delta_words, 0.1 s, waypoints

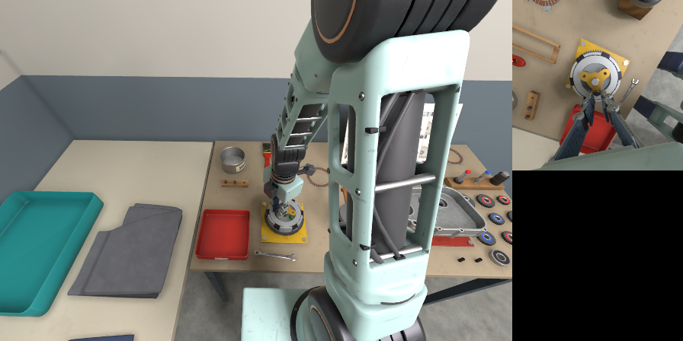R 69 630 354, 0 100 0, 60 0 -80, 16. Base. Camera 752, 0 77 63, 100 0 0

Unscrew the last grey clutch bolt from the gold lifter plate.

R left 1 away 2 cw 17 B500500500
